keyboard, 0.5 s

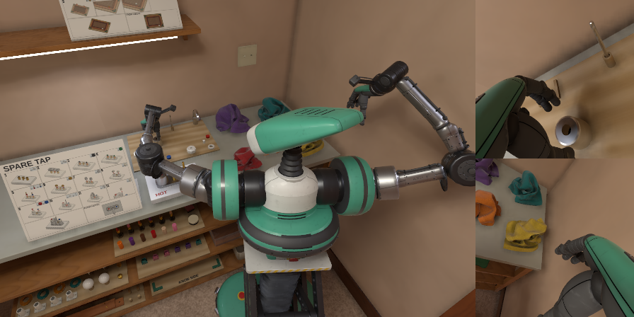R 434 533 868, 0 100 0, -5 0 100, 96, tips 15 -12 123, 21 106 124, 4 106 125, -13 107 122, -28 104 102. L -425 843 1162, 0 100 -1, 57 0 -82, 59, tips 15 -9 125, 24 -83 126, 6 -84 126, -10 -40 66, -22 -39 60. Base. Camera 920, 0 66 75, 100 0 0

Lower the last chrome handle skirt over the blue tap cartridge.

L> d3 f22 s3 x1
